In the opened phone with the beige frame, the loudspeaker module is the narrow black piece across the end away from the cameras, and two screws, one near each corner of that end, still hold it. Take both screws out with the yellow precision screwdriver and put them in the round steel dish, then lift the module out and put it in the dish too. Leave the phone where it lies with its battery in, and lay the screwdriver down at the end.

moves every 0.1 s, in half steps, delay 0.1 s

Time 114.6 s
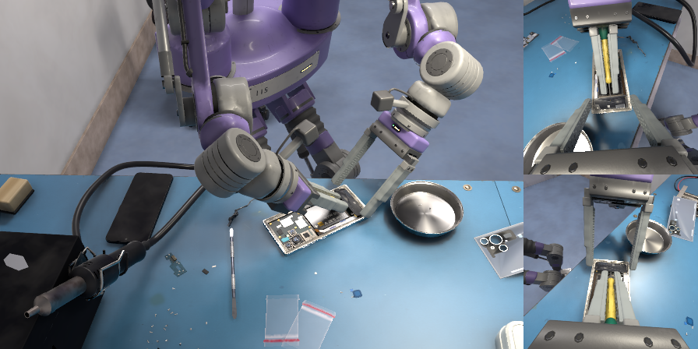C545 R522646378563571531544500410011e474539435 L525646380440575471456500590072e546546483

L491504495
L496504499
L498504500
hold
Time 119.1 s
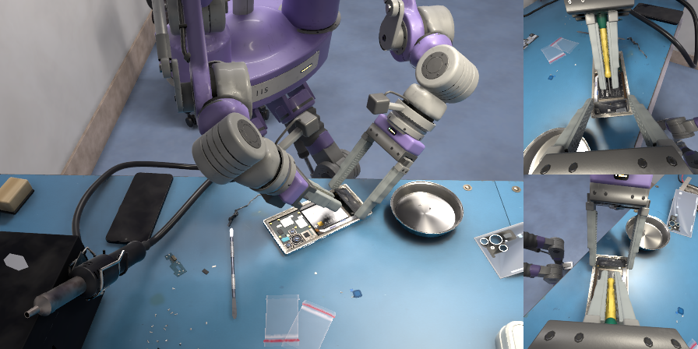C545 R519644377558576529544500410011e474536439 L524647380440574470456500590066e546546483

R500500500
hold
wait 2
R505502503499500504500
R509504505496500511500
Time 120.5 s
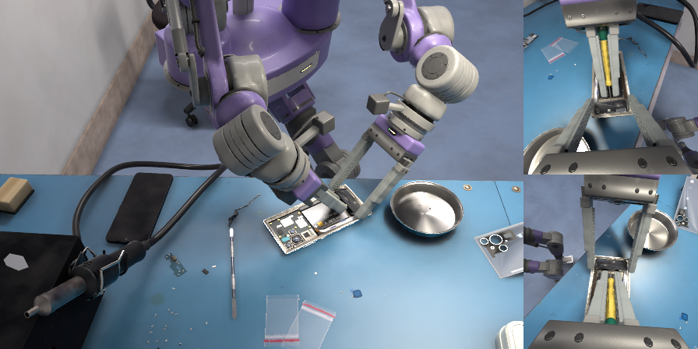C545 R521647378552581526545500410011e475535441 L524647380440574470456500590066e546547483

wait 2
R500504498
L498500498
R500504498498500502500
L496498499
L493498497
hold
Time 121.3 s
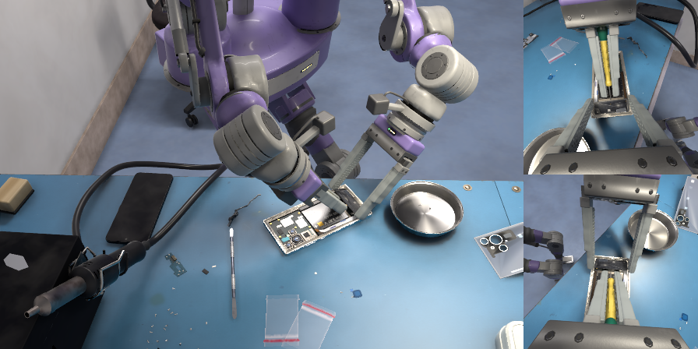C545 R521647378551582526545500411011e475535440 L524647380440574470456501590066e546547483

R500504500 L493496497
L493496497
hold
hold
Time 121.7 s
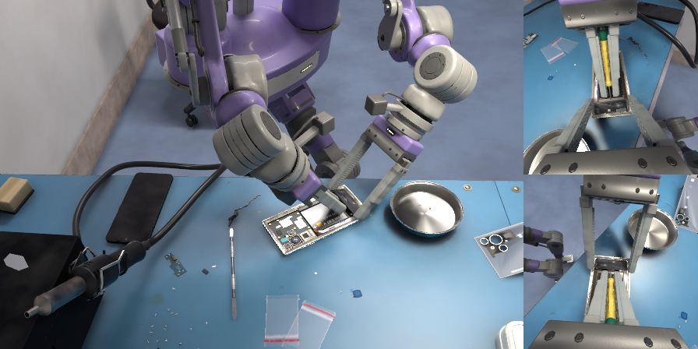C545 R521647378551582526545500410011e475535441 L524647379441575470456500590066e545547483

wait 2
R502506502 L498498500
hold
R502508502 L498500500
R502510502
hold
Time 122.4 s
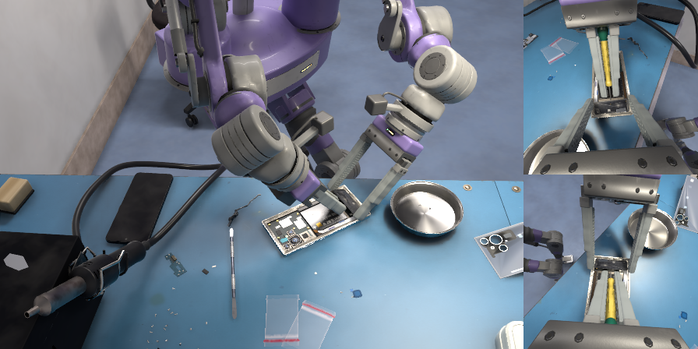C545 R521647378552582526544500410011e475535440 L523647379440574470455501590066e545547482

L496500499
hold
L493500497
L491500497
L491500495
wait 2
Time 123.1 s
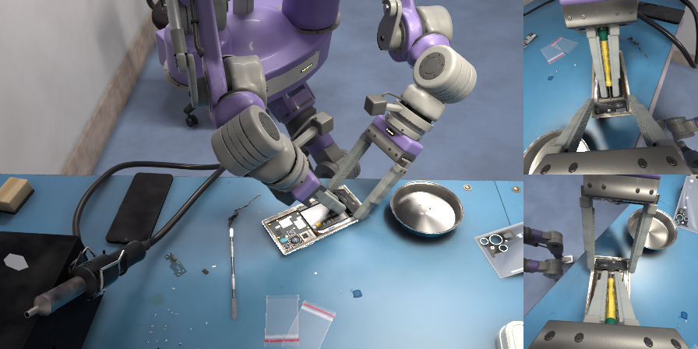C545 R521647378552582526544500410011e475535440 L523647379441575470455500590066e545547482

hold
hold
hold
L494498499499500506500
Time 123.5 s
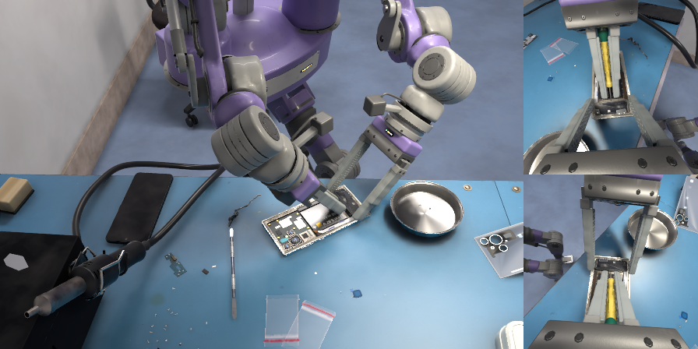C545 R521647378552582526545500410011e475535440 L523647379441575470456501590066e545547482

L494498499496500511500
R504512501 L493498497
L495500497
L495502497502500498500
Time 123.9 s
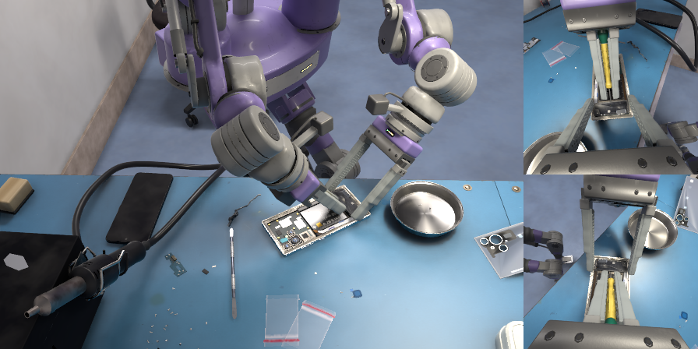C545 R521647378552581526544500410011e475535440 L522647379437571468455501590065e546547482

L500502498505500491500
L500500500508500487500
L500500500508500485500
L502500498508500485500
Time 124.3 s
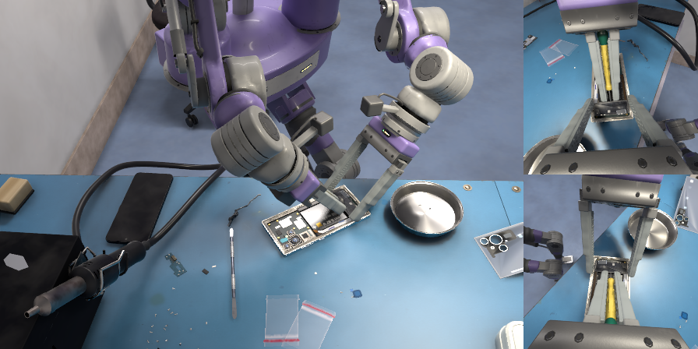C545 R521647378552581526545500410011e475535440 L522647379441575471456500590065e545547482

L502500498506500487500
L500500498503500491500
hold
hold
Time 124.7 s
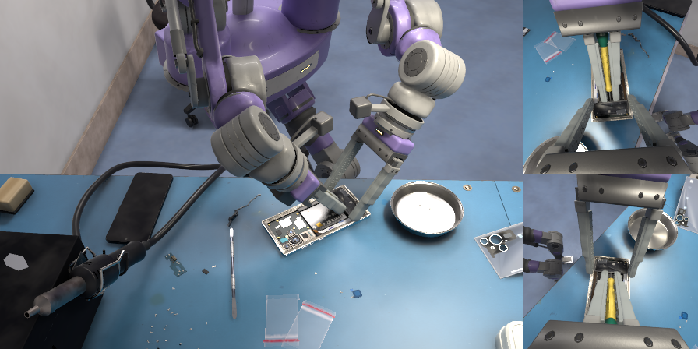C545 R521647378552581526545500410011e475535440 L522647379448582474456500590065e543546483

L502502500
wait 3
R500506500
R495498497 L502500500500500502500
R489490496 L502498500
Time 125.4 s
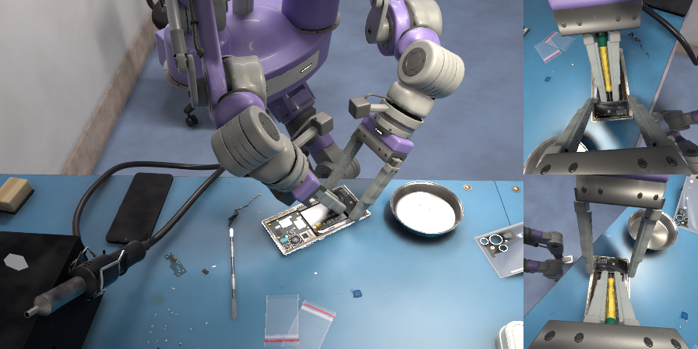C545 R521647378552581526545500410011e475535440 L522647379449582474456501590065e543546483

R487482494 L502496500500500502500
R485478494 L502494502499500504500
R485474492 L502490502
R485474492 L505482503497500505500
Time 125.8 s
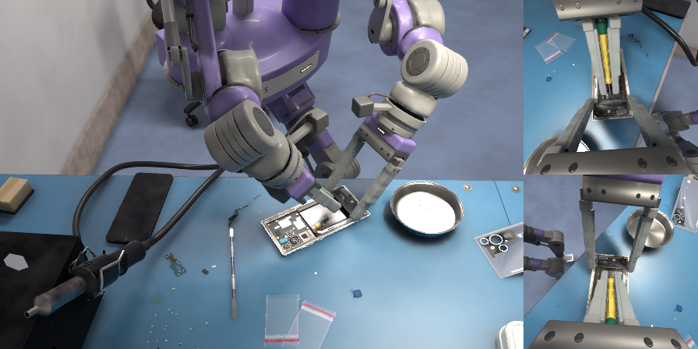C545 R518644377551582525545500410011e474534442 L522646379447581474456500590065e543546483

R487476494 L505474503
R489480496 L507472503499500504500
R491484495 L504472501499500504500
R493490495 L504478501
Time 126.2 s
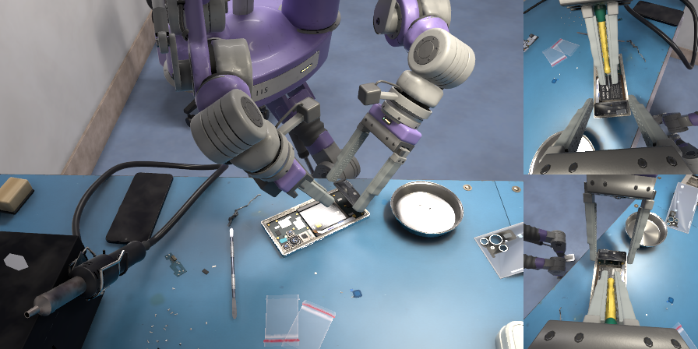C545 R515639375551582526545500411011e473533444 L523641379445579472456500590065e544544485

R495494497 L502484502
hold
hold
hold
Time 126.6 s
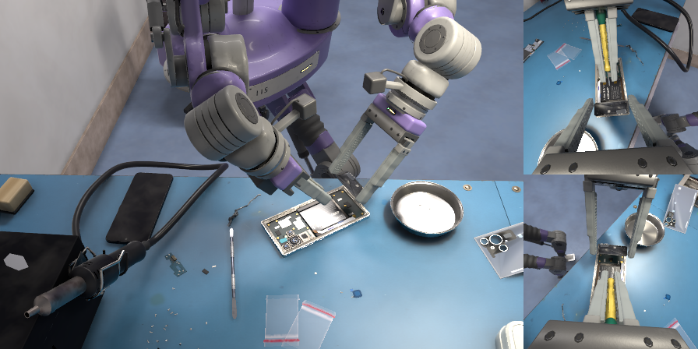C545 R514637375551582526545500411011e472532444 L524638380444578472456500590065e544542487

R500498500502500498500 L510500496500496500500
R500494502505502493500 L523500492500492500500
R502488502508502487500 L546500485500484500500
R507484503509502482500 L565500478502476500500
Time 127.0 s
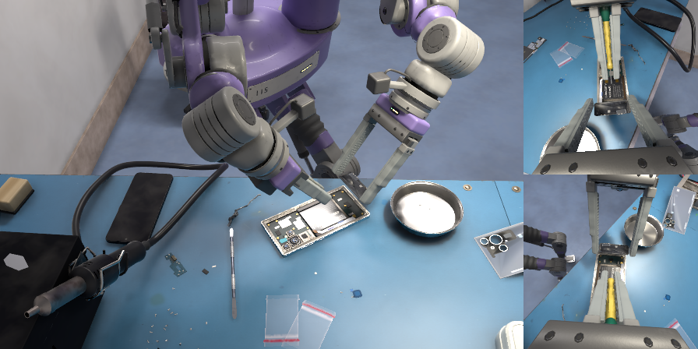C545 R514637375553581527544500410011e472533444 L526638379445578471453500588065e544542487

R509478503512500476500 L579500472502472498500
R509474503514500472500 L585500471500470498500
R507476503514500472500 L581502471500472498500
R505480503510498476500 L571506475500476498500
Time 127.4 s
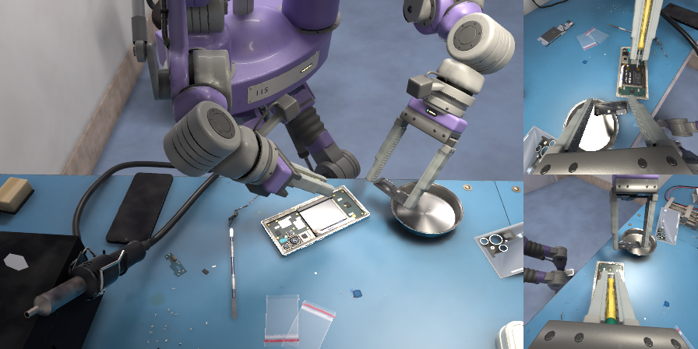C545 R516632375566568532544501410011e471535440 L542638373452578461437500578065e548543487

R503486504508498485500 L548512484500484500500
R502490502505498491500 L523516492500492500500
R502496500501500496500 L508512499
R500500500500500498500
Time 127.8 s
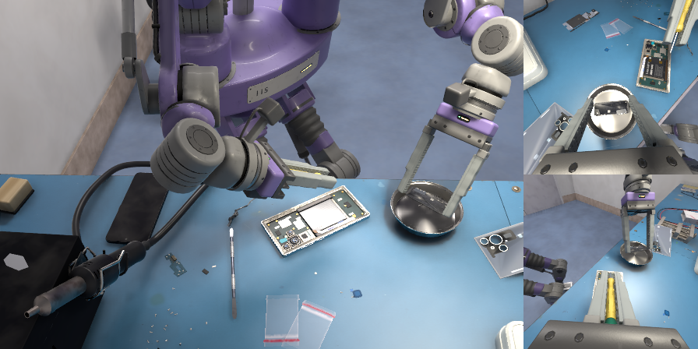C545 R517629376573557537545500411011e470537437 L553640370457579455428500569065e551546485

R500500500
hold
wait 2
L500508500
L500518500
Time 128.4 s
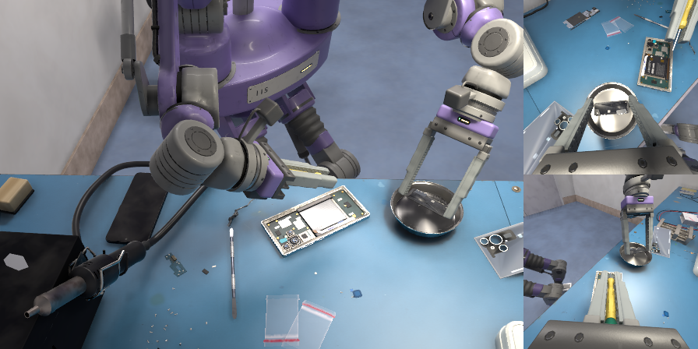C545 R517629376574557537545500411011e470537436 L553640370457579456428500569065e551546485

L500522502
L498520502
hold
L500506500500500500510
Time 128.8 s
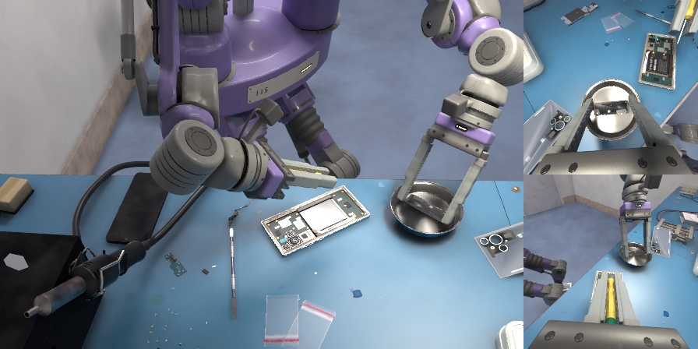C545 R517629376574557537545500411011e470537436 L553644370457579455428500569065e551547484

L500502500500500500504
hold
hold
hold
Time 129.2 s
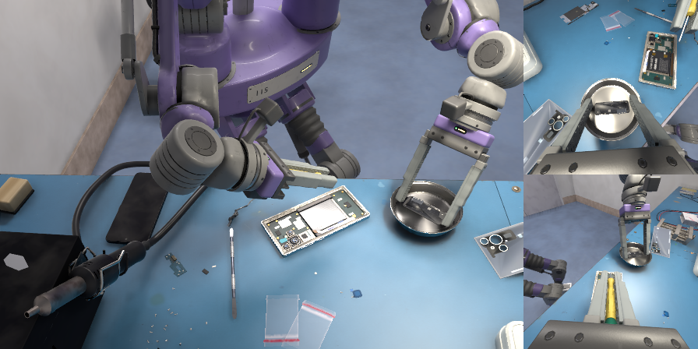C545 R517629376574557537545500411011e470537436 L553645370457579455428500569069e551547484

hold
hold
L500490500
L498476500500500500497
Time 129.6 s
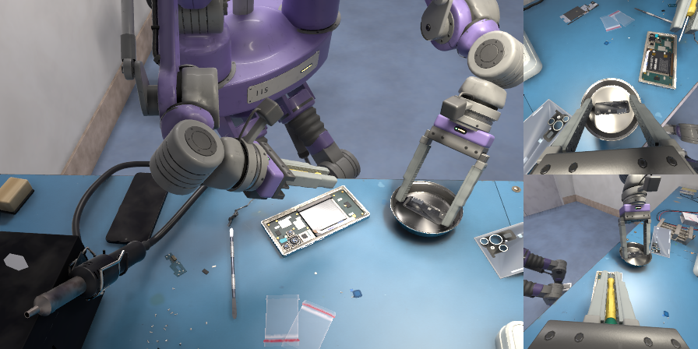C545 R517629376574557537545500411011e470537436 L553645370457579455428500569069e551548484

L490458502499502504500
L479450505496506513485
L457464513490512524500
L440482517481518535485
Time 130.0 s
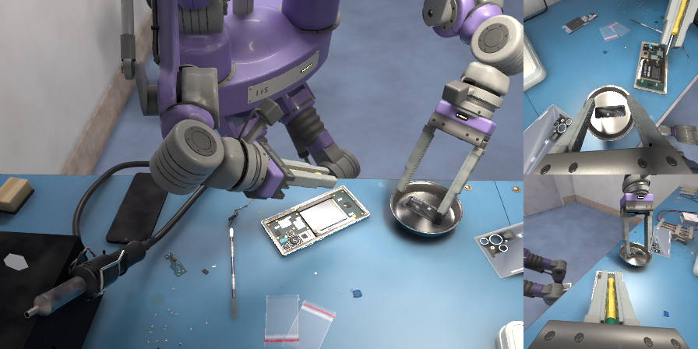C545 R517629376574557537545500411011e470537436 L550637371453576455429498571052e551545486

L430492521476522540500
L428496521472522543486
L430496521468522541500
L436494520468522539491
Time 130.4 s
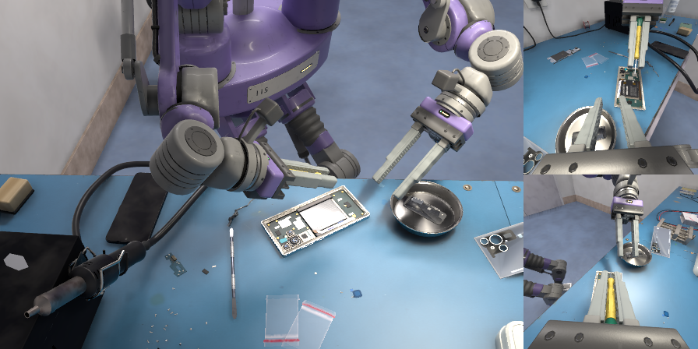C545 R517629376574557537545500411011e470537436 L536635375429552453441493581024e553547485

L446492516471518533500
L453490511477514524500
L458486502484508515500
L465482493491504509500
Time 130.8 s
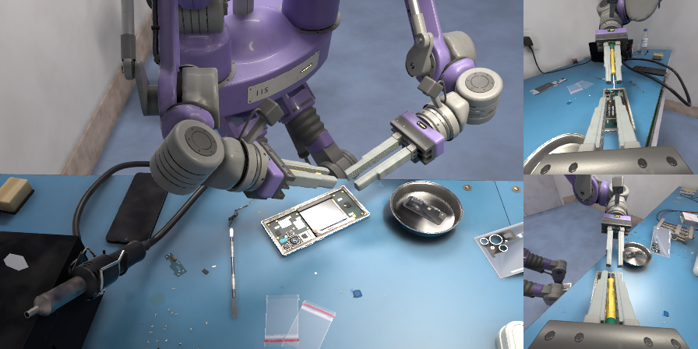C545 R517629376574557537545500411011e470537437 L524633378414524455454498589015e554554479

L472484490
L481486493
L489492496
hold
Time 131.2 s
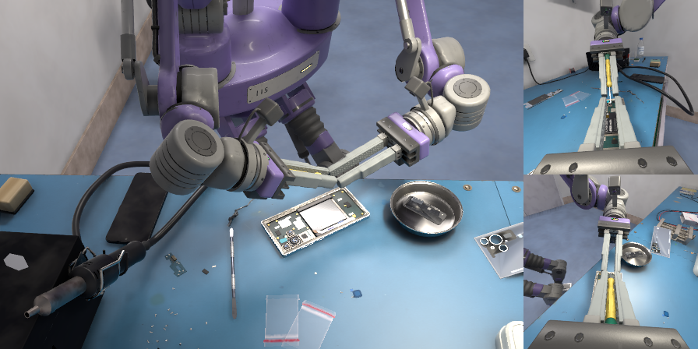C545 R517629376574557537545500411011e470537436 L518630377412518456455500589015e552554478

L500500498
hold
L500500500500500500485
hold
hold
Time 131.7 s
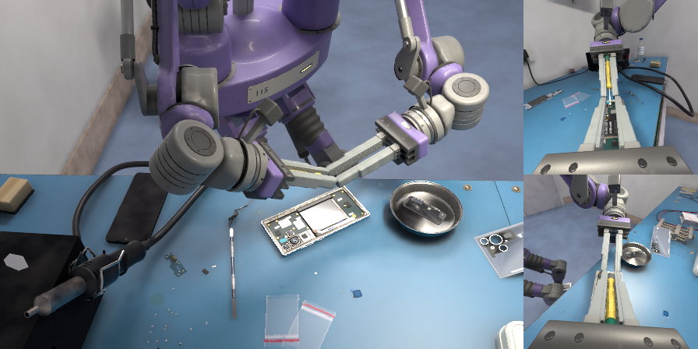C545 R517629376574557537545500411011e470537436 L518629377412518456455500589014e552554478

hold
hold
hold
R500500500500500500515
hold
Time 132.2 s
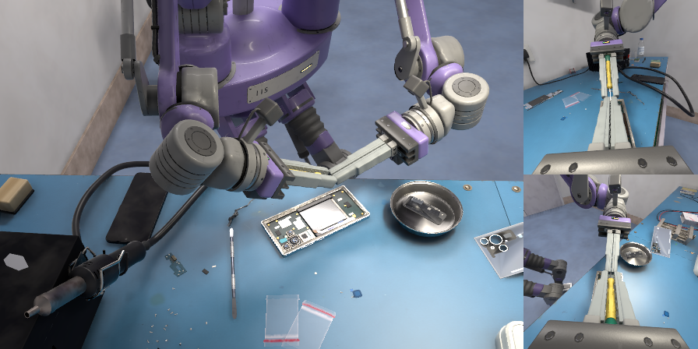C545 R516629376574557537545500411011e470537436 L518629376412518456455500589000e552554478

hold
hold
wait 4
R502494500
R502486502
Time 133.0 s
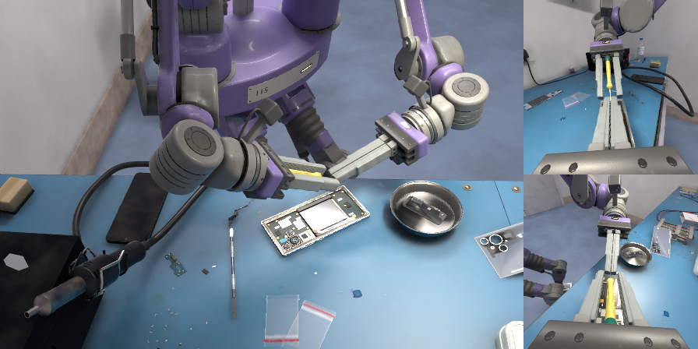C545 R516629376574557537545500411026e470537436 L518629377412519456455500589000e552554478

R502472502500502500500
R500458500500504502500
R497448496501512504503 L501502496502500498500
R490448489499524508500 L503504491503500493500
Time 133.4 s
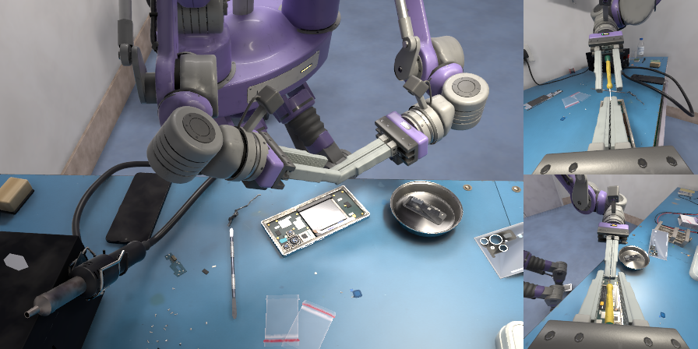C545 R517623376574557536544501410026e470534440 L518629376412518456455500589000e552554478

R481448483500538512504 L503510481508500487500
R472444476498552516500 L505518469515500477500
R465440471498562516504 L510522460520500471500
R463438471498566514500 L513526455521500464500
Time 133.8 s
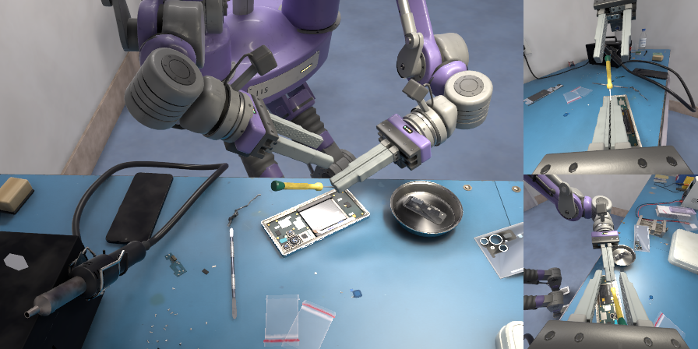C545 R513611372575564516518503402033e468527455 L518632372414530458456499590000e551554478

R463442471498562510500 L515528451519500463500
R468448475497552509500 L514528449516498461500
R475460480497540505503 L515530453513498466500
R484472486498526502500 L511532466510498472500
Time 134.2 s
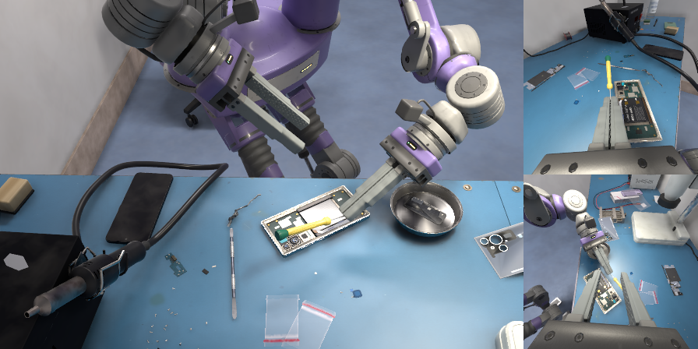C545 R505598366568571480471501404040e468522478 L522638361428560465455498589000e547558473

R491486493498514500500 L508536476507498481500
L504536487502500490500
R500500500 L503534493501500496500
R502500500500500500500 L502528498
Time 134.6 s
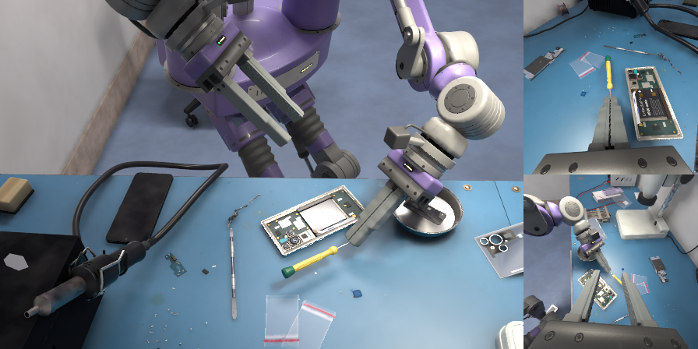C545 R503595365565571473462500408040e469521481 L523645357436569467455500589000e546561471

L500520500
R500500500
hold
hold
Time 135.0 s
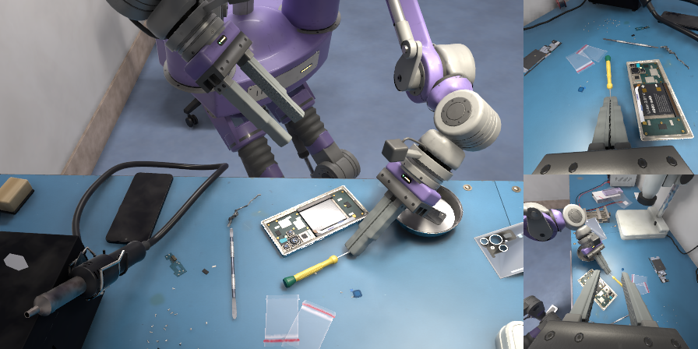C545 R503595365565571473462500408040e469521481 L523649356436570467454500589000e546564469

hold
L500500500500500500514
hold
hold
hold
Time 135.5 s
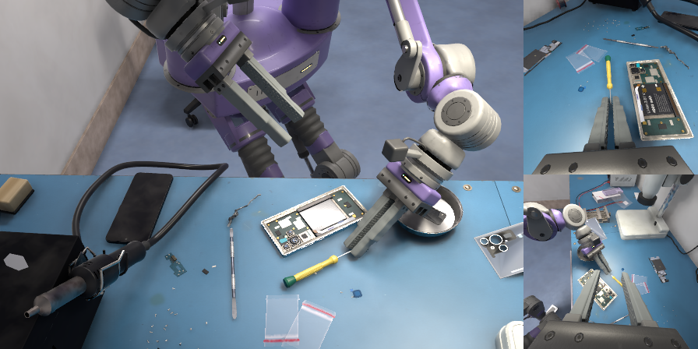C545 R503595364565571473462500408040e469521481 L523649356436570467454500589014e546564469

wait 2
L500494500
L500482500
L504464501500500500504
L509446505
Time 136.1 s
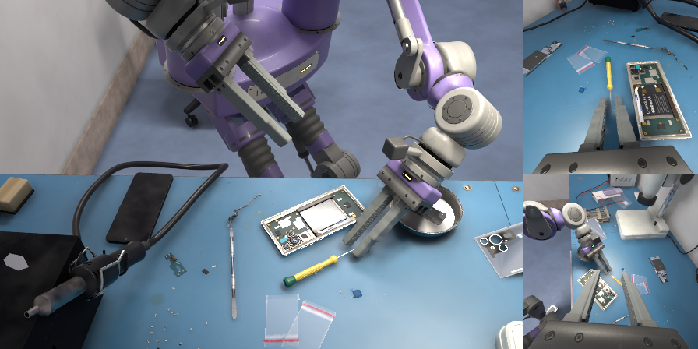C545 R503595364565571473462500408040e469521481 L523647356436570467454500589014e546563470

L520428511500500500514
L533412517
L540406520498500500509
L537412519
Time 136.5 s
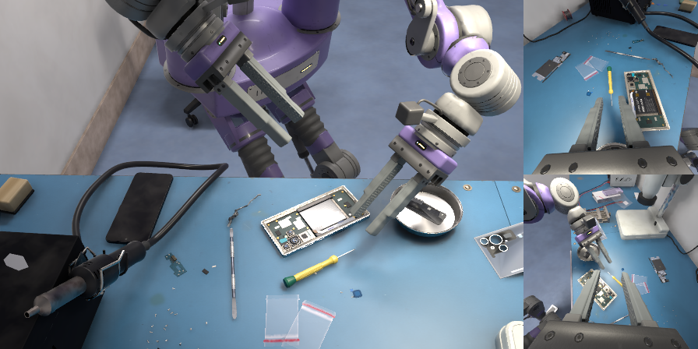C545 R503595364565571473462500408040e469521481 L528633359436570467454500589028e547556475

L529432516
L518456509
L509476505
L504490501
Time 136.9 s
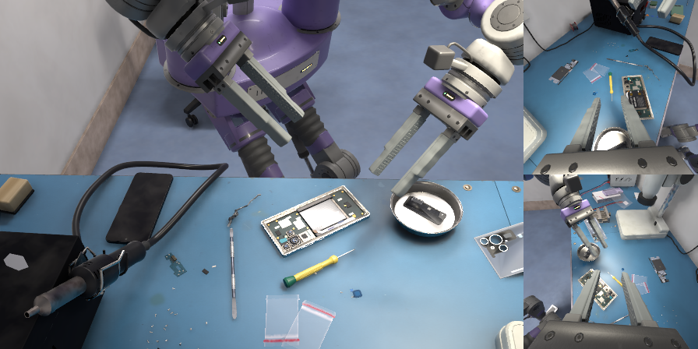C545 R503595365565571473462500408040e469521481 L534618362436570467454500589037e548550480

L502498500500500500503
hold
hold
hold
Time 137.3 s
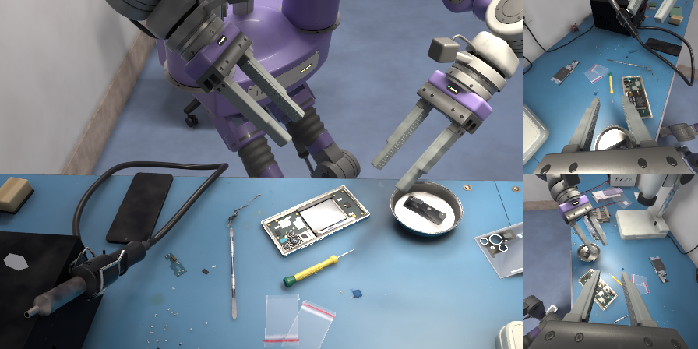C545 R503595364565571473462500408040e469521481 L535616362436570467454500589040e548549481

hold
hold
hold
hold
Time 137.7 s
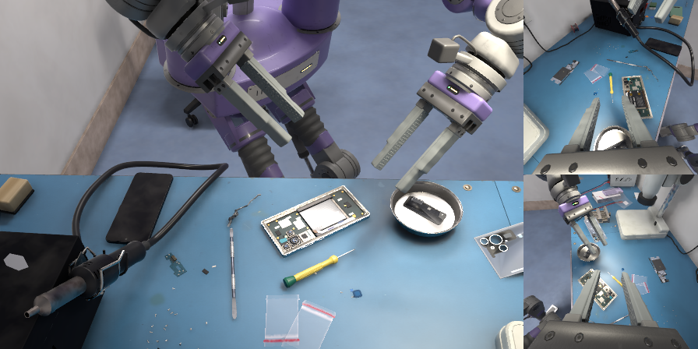C545 R503595365565571473462500408040e469521481 L535616362436570467454500589040e548549481

hold
hold
hold
hold
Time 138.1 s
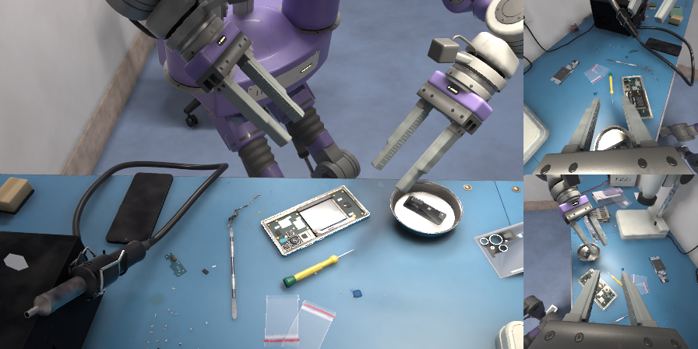C545 R503595364565571473462500408040e469521481 L535616362436570467454500589040e548549481

done
